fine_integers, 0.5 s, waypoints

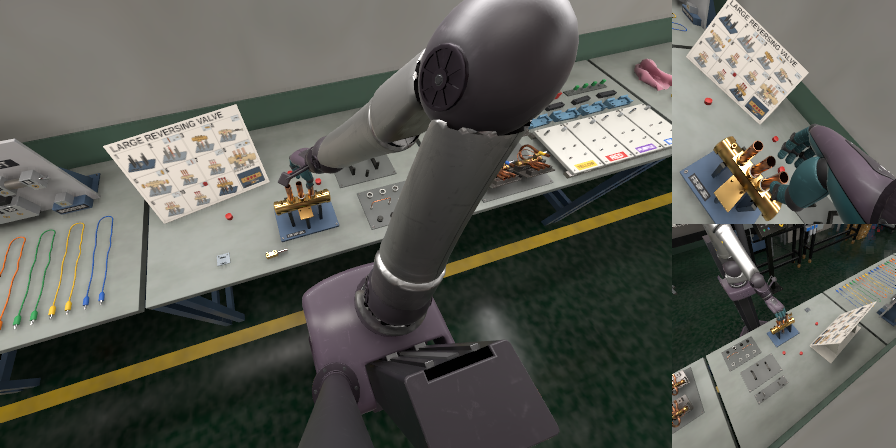R 463 90 231, 4 1 -100, 95 32 4, 33, tips 14 23 124, 21 71 126, 4 71 125, -13 71 121, -27 73 109. Base. Camera 2 135 822, 44 -14 -89, -30 -95 0
46300,9029,23065,18168,25311,538,3338,1445,2252,12415,2131,7063,12553,411,7117,12534,-1291,7120,12142,-2737,7344,10934,0,0,0

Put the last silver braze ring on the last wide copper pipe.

41707,-9075,24100,18600,25019,626,3360,1457,2228,12417,2128,7068,12551,414,7123,12531,-1288,7125,12139,-2709,7297,10934,-4,16,2
